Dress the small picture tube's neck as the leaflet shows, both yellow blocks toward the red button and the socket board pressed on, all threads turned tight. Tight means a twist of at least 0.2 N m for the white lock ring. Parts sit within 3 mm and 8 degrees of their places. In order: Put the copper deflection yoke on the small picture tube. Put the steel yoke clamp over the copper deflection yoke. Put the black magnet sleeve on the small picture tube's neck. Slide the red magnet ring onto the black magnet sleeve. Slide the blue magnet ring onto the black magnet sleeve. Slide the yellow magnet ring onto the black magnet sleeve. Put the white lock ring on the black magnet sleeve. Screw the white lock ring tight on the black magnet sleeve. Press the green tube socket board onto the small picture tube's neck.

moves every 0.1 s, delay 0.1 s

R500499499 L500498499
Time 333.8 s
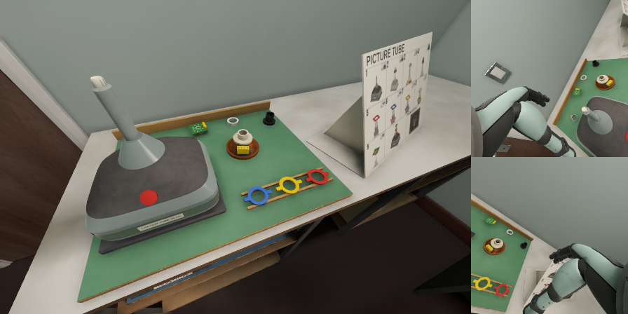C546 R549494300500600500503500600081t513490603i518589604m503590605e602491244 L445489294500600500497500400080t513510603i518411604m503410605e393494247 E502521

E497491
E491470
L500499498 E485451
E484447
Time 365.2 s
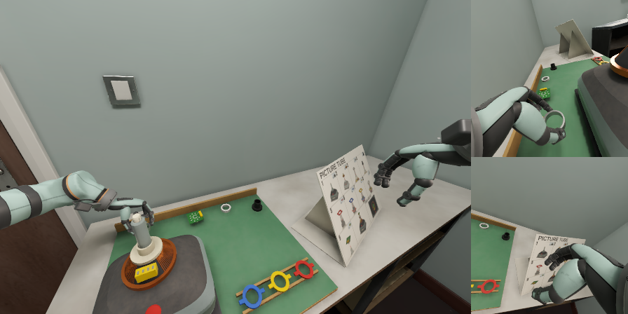C524 R573543311484599504522500598044t513511605i520568605m506568605e626527238 L430596337535587466430501429021t513484604i513439605m505462554e385545264 E498507

L506463493500519500500
L507463492499519500500
L507463491499519500500
L508464489500519500500
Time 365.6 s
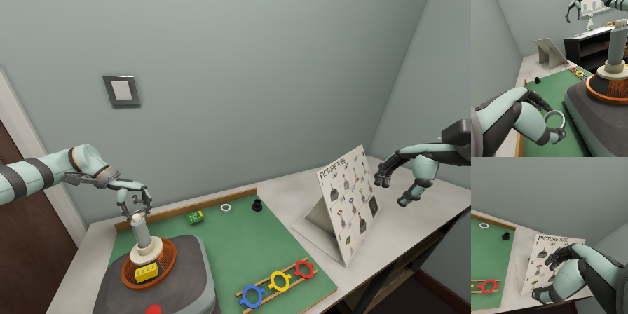C524 R573543310484599504522500598044t513511605i520568605m506568605e626527238 L432580334524587457412500452021t513484604i513439605m505462553e391540270 E498507

L510465487500518500500
L511466486500518500500
L512466485500519500500
L513467484499519500500
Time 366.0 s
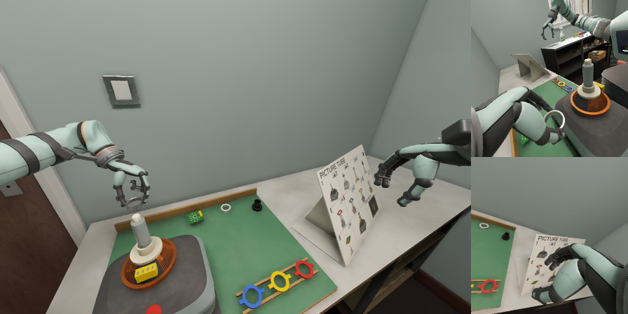C524 R573543310484599504522500598044t513511605i520568605m506568605e626527238 L436565329511588453402501478021t513484604i513439605m505462553e398533274 E498507

L514468482499519500500
L514470480500519500500
L515472478500519500500
L517473477499518499500
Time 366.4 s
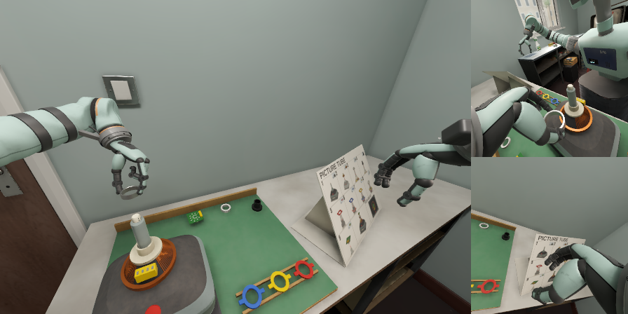C524 R573543310484599504522500598044t513511605i520568605m506568605e626527238 L441552321496588452400500508021t513484604i513439605m505462553e406525276 E498507

L518476475499518500500
L519479473500519500500
L520484472500519500500
L520492472500518500500
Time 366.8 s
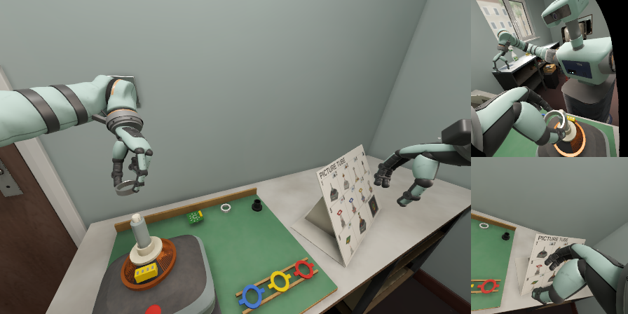C524 R573543310484599504522500598044t513511605i520568605m506568605e626527238 L449542311483588455407500536021t513484604i513439605m505462553e411518274 E498507

L515503477499515499500
L510512484499512499500e503500502
L505515491500508500500
L501512496
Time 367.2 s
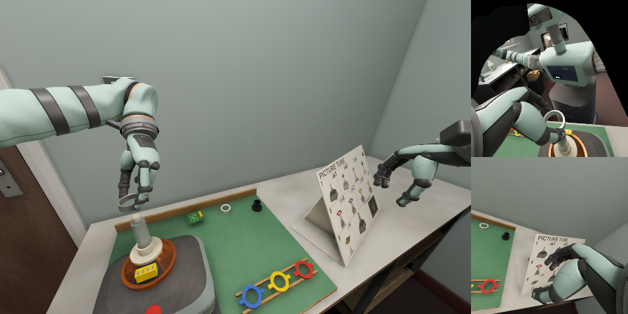C524 R573543311484599504522500598044t513511605i520568605m506568605e626527238 L455545303474587459417501555021t513484604i513439605m505462553e412515274 E498507

L499506498
L499501499500500499500
hold
hold
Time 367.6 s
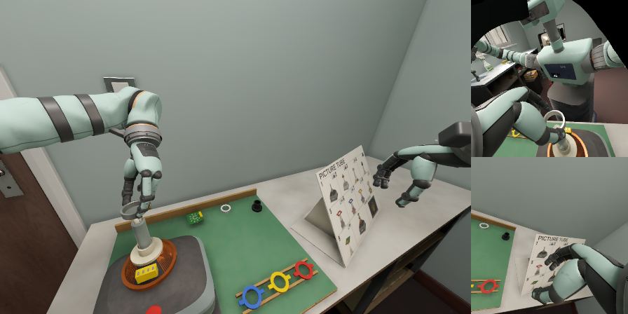C524 R573543311484599504522500598044t513511605i520568605m506568605e626527238 L455548303473587460417501556021t513484604i513439605m505462553e412517274 E498507

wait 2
L499500498
hold
L499499497
hold
